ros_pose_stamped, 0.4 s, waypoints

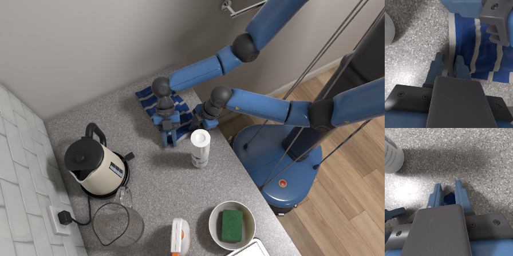R 630 -147 20, 23 59 -78, 93 -37 0, 24. L 522 -148 18, 42 -7 -90, -5 -100 6, 24. Camera 727 248 971, -19 -39 -90, -88 48 -2
right_pose: {position: {x: 0.6304, y: -0.1467, z: 0.0199}, orientation: {x: -0.780, y: -0.529, z: -0.277, w: 0.189}}
right_gripper: {position: 0.0244}
left_pose: {position: {x: 0.5219, y: -0.1480, z: 0.0177}, orientation: {x: 0.976, y: -0.016, z: 0.216, w: 0.033}}
left_gripper: {position: 0.0244}

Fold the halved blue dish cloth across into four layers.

right_pose: {position: {x: 0.6287, y: -0.1458, z: 0.0159}, orientation: {x: -0.784, y: -0.526, z: -0.274, w: 0.185}}
right_gripper: {position: 0.0101}
left_pose: {position: {x: 0.5218, y: -0.1525, z: 0.0157}, orientation: {x: 0.976, y: -0.017, z: 0.215, w: 0.029}}
left_gripper: {position: 0.0096}
